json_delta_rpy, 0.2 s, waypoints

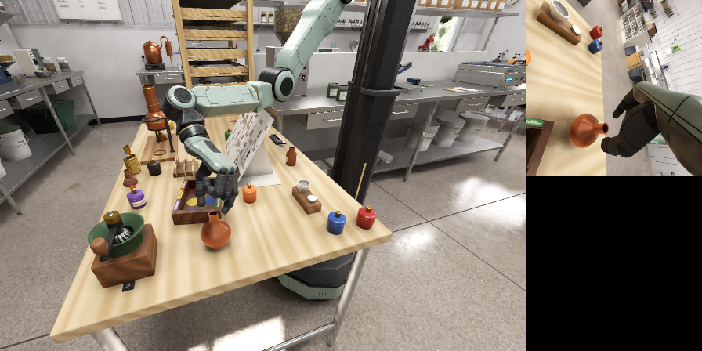R 446 551 137, 15 39 -91, -94 35 0, 30, tips 19 22 149, 19 90 150, 8 52 89, -13 48 79. Base. Camera 315 986 486, 1 -85 -52, -100 -2 0

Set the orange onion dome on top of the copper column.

{"arm": {"position": {"x": 1.0, "y": 3.4, "z": -20.7}, "rotation": {"roll": 0.0, "pitch": 0.0, "yaw": 0.4}, "grip": 0.19, "thumb": {"thumb_x": 0.0, "thumb_y": 5.9, "thumb_z": 0.0}, "index": {"index_x": 0.5, "index_y": -6.4, "index_z": 0.0}, "middle": {"middle_x": 0.0, "middle_y": 0.0, "middle_z": 0.1}, "ring": {"ring_x": 0.0, "ring_y": 0.1, "ring_z": 0.1}}}
